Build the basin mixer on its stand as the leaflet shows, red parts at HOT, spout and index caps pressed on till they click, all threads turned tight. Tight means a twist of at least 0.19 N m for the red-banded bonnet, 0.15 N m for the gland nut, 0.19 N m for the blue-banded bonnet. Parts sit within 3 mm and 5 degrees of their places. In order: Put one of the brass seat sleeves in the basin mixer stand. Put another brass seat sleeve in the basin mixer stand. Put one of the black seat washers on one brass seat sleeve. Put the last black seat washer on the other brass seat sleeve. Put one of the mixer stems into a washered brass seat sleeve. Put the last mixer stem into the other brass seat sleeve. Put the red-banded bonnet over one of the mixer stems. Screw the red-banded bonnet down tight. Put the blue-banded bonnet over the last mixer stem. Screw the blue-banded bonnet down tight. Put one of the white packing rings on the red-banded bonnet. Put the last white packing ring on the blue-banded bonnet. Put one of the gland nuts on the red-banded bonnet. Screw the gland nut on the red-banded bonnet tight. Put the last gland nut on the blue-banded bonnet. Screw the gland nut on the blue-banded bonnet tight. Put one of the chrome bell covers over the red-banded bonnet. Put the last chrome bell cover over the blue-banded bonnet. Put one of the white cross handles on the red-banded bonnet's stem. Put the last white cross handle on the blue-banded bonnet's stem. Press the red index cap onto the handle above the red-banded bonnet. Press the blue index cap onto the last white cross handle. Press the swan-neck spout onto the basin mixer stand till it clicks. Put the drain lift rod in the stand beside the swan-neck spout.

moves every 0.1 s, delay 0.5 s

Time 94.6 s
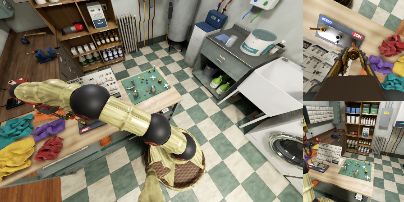C560 R359663316500600501439501420035e458568287

R501518499
R502519499
R502519499
R502519499
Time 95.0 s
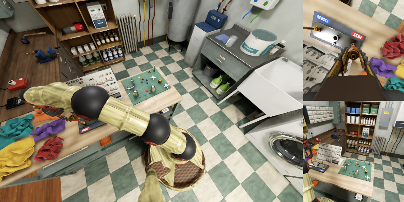C560 R359673316500600500439500420035e457571288

R502518499
R502518500
R502514500
R502510499
